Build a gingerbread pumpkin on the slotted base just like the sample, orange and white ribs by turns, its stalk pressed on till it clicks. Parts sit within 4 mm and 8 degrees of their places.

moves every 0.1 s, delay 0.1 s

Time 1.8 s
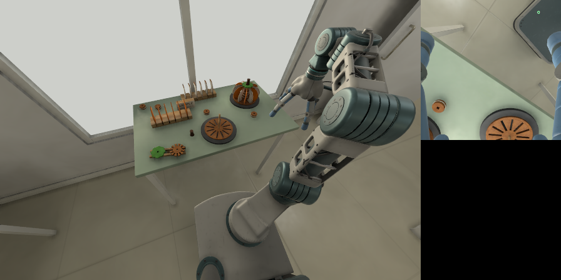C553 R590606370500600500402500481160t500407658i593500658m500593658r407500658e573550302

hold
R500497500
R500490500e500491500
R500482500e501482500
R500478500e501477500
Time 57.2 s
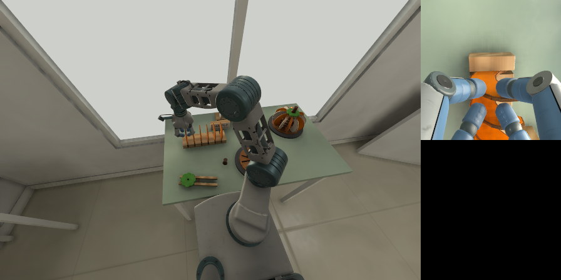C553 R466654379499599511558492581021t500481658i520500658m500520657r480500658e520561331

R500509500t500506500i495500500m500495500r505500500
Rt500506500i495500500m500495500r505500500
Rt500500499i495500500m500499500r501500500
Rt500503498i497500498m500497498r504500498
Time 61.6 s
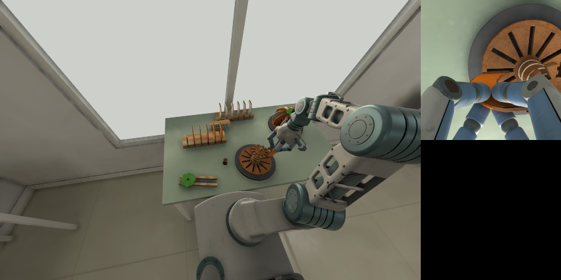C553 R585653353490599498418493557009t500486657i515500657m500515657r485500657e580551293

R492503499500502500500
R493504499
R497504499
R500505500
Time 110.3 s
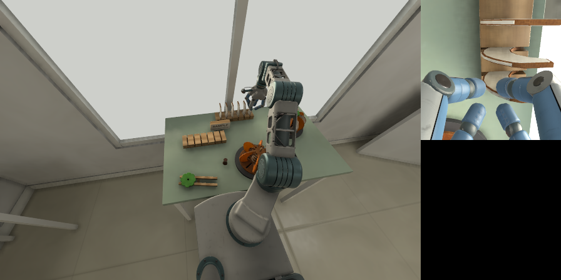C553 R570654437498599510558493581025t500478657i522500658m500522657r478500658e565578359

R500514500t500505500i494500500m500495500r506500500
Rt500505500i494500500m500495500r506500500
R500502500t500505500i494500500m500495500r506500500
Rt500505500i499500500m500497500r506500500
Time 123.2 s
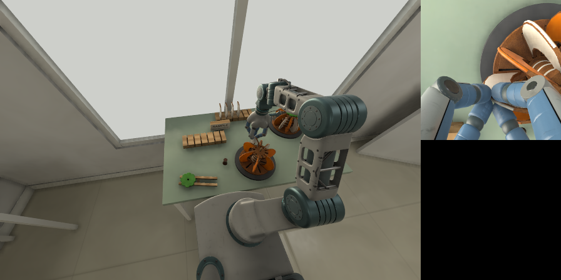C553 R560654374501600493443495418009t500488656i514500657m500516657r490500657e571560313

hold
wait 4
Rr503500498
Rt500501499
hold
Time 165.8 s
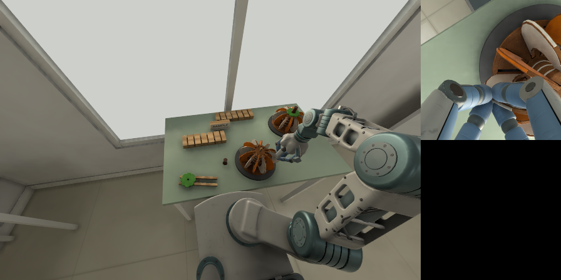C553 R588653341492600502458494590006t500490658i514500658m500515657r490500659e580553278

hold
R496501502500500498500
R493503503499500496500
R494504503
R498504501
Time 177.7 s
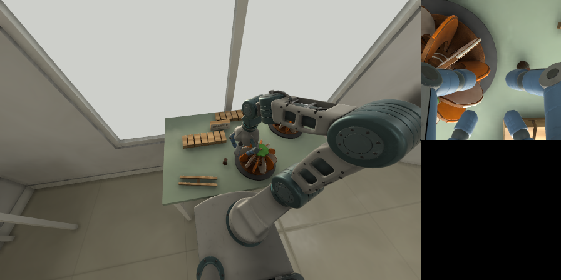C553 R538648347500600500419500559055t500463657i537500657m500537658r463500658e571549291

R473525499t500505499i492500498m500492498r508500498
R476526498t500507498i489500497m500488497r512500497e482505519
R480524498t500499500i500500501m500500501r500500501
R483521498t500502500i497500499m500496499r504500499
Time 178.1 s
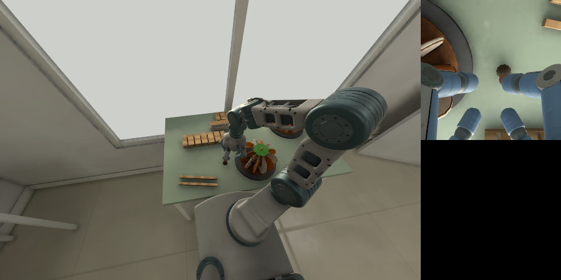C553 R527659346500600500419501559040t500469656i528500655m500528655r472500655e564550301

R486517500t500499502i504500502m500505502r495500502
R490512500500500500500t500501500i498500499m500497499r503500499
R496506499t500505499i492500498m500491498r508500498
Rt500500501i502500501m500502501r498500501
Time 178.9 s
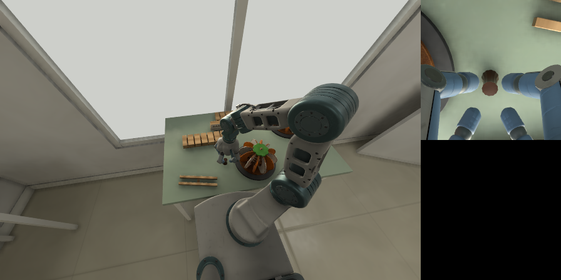C553 R521665346500600500419500559044t500468657i531500657m500531657r469500657e558552307

R501515500
R501518500
R500517500t500505500i496500500m500495500r505500500
R500516500
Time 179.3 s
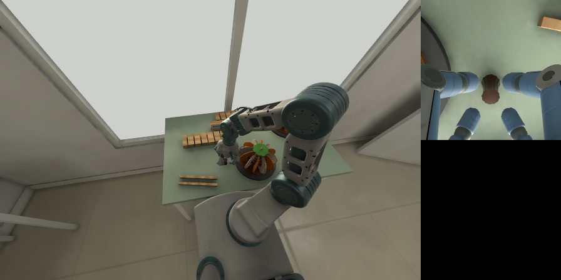C553 R522671346500600500419500559044t500468657i531500657m500532658r468500658e555553309

R500515500t500505500m500495500r505500500
R500509500t500505500i496500500m500495500r505500500
R500503500t500505500i496500500m500495500r505500500
Rt500505500m500495500r505500500
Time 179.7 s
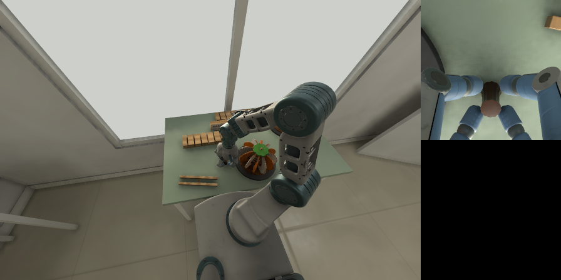C553 R522676346500600500419500559031t500475657i527500657m500526658r474500658e552555313

Rt500505500i496500500m500495500r505500500
Rt500505500i496500500m500495500r505500500
Rt500505500m500495500r505500500
Rt500505500i496500501m500495500r505500500
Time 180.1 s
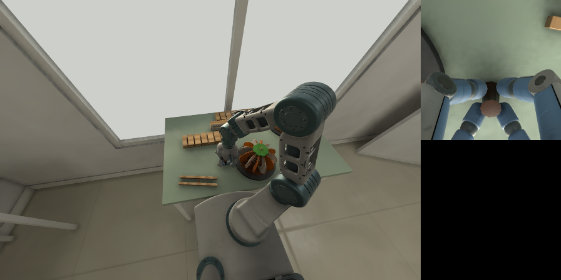C553 R522676346500600500419500559020t500481657i522500657m500520658r480500658e552555313

R500498500t500501500i496500501m500499500r506500500
R501488500i496500500r500500499
R503477500t500499499i494500500r500500499
R510466501t500505498i495500498m500493497r507500497
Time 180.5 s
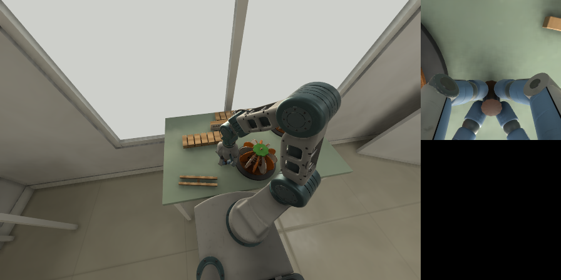C553 R522673346500600500419500559018t500482658i519500658m500519658r482500658e553554312

R518459501t500510496i488500494m500485493r517500493
R528454502t500515493i480500488m500477488r525500487
R536453502t500515492i478500487m500476487r525500486
R546458503t500515492
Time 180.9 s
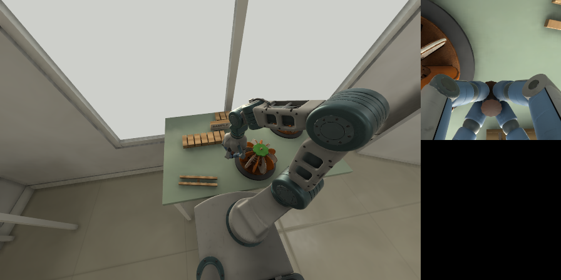C553 R531655347500600500419499559014t500484657i517500657m500517658r484500658e565550300

R553466503
R557474504
R556480504
R547485503
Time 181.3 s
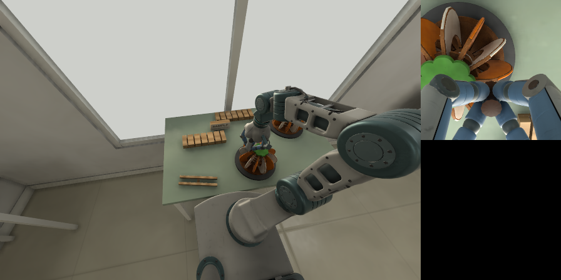C553 R552641349499600500419499559014t500484657i517500657m500517658r484500658e574549286

R534490502
R518495501
R506498501t500512494i482500490m499480489r521500488
Rt500510495i485500491m499483491r518500490
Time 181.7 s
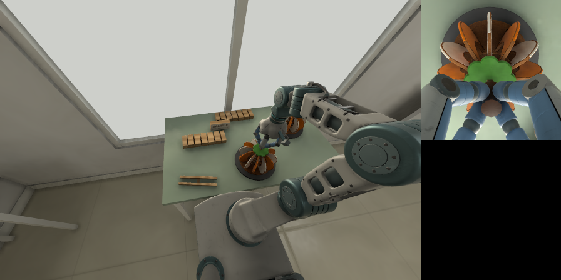C553 R564638349499600500419500559014t500484657i517500657m500517658r484500658e575549282

Rm499483491
Rm499483491
R500504500i485500492m499483491
R501509500
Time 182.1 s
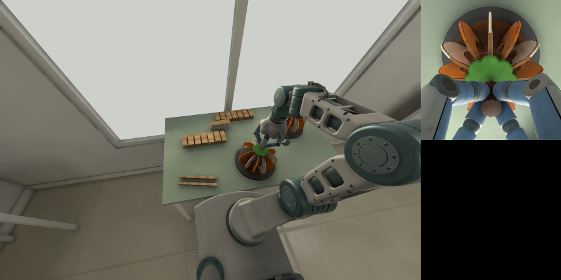C553 R564638349500600500419500559014t500484657i517500657m500517658r483500658e575549282

R501513500
R500515500
R500513500m499483491
R500510500m499483491
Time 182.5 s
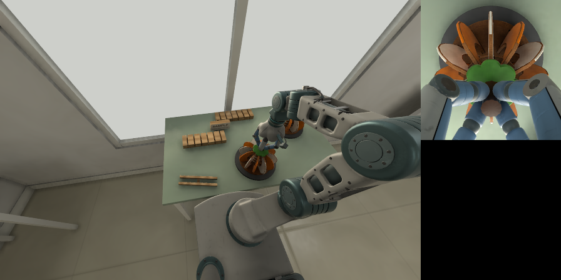C553 R564643349500600500419500559014t500484657i517500657m500517658r483500658e575549284

R500508500m499484491
R500511500t500511494i483500490m499481490r520500489
R500513500t500513493i481500489m500479488r522500487
R500515500t500515492i479500488m500477487r524500486
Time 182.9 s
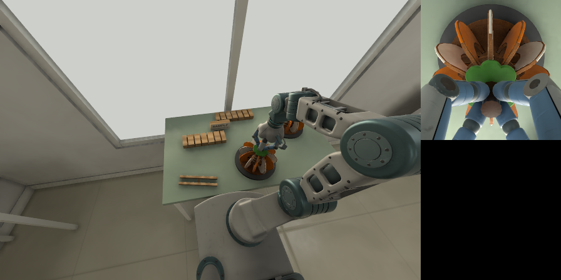C553 R565644350500600501419500559014t500484656i517500656m500517657r484500657e575549285

R500515500t500515493
R500515500
R500513500
R500509500
R500505500
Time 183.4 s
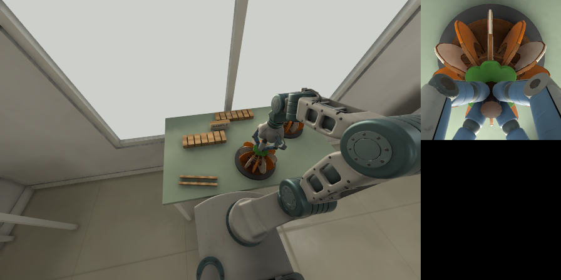C553 R565644350500600501419499559013t500484656i517500656m500517657r484500657e575549285

R500502500
R500501500
R500501500
hold
hold
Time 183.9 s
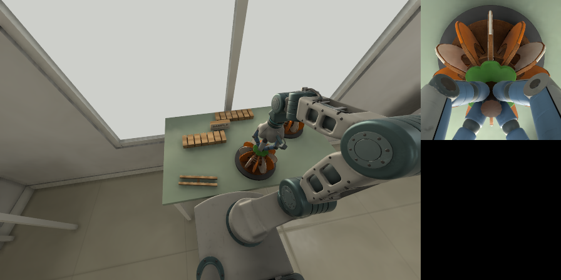C553 R565644349500600500419500559014t500484657i517500656m500517657r484500657e575549284

R500499500
R500498500
Rt500513494i482500491m500480490r521500489
Rt500514493i479500489m500478488r523500487
Rt500515492i478500488m500476487r524500486
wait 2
Rt500508496i489500494m500488494r513500494
Rt500500501i501500500m500500499r500500501
Rt500498500i502500500m500502500r498500500
Rt500496500i504500500m500504500r496500500
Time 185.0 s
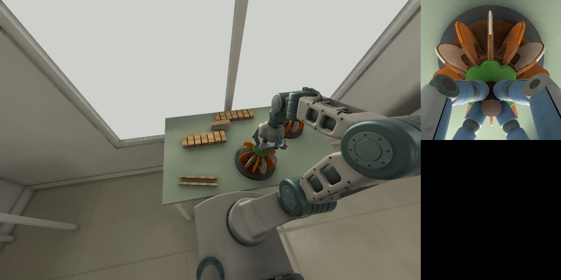C553 R565644349500600500419500559016t500483658i518500657m500518658r482500659e575549284

Rt500490499i510500500m500510500r489500499
Rt500482500i517500500m500516500r483500499
Rt500486500i513500500m500513500r486500499
hold
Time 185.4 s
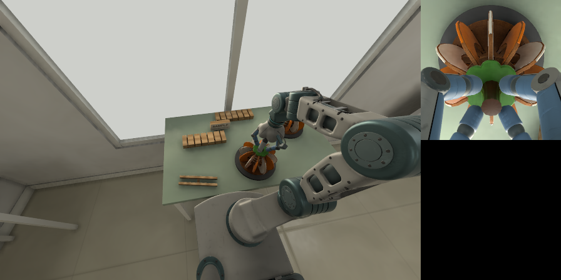C553 R565644349500600500419500559041t500469658i530500658m500530658r470500658e575549284

Rr497500500
R500500500
R501493500
R502480500
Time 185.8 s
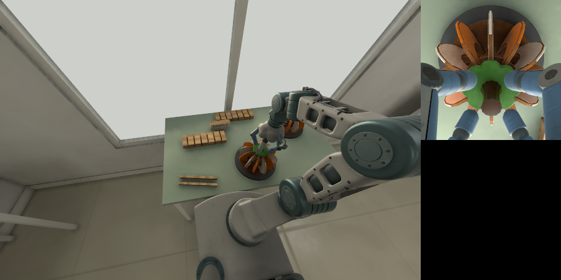C553 R565643349500600500419500559051t500465657i535500657m500535658r465500657e575549284

R509468497
R521462493
R535460489
R545461487
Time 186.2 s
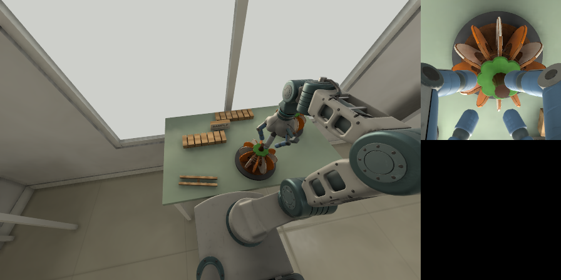C553 R571630347500600500419500559051t500465657i535500657m500535658r465500658e575549278

R545467487e502499486
R537475489
R524484493
R510493498
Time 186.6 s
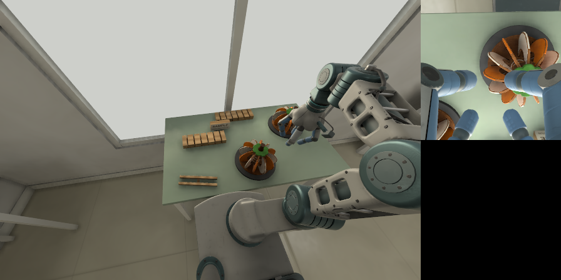C553 R587617343499600500419499559051t500465657i535500657m500535658r465500658e576549272

hold
hold
hold
hold
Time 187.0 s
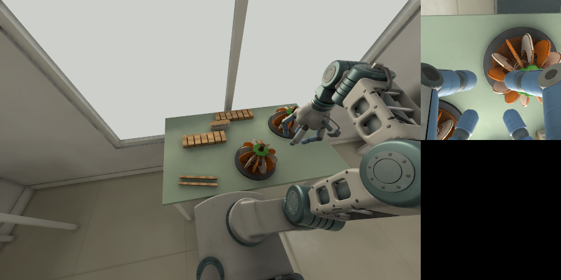C553 R589616342500600500419500559051t500465657i535500657m500535658r465500658e576549271

hold
hold
hold
hold
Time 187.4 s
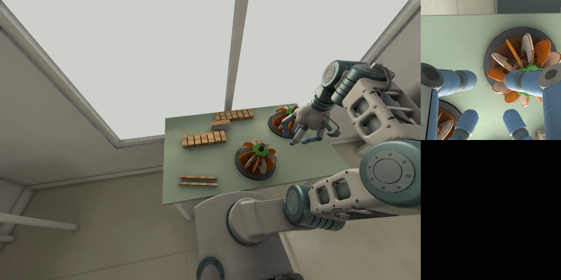C553 R589616342500600500419500559051t500465657i535500657m500535658r465500658e576549271

hold
hold
hold
hold
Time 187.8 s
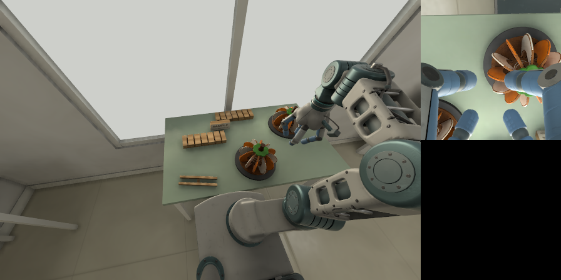C553 R589616342500600500419500559051t500465657i535500657m500535658r465500658e576549271

done
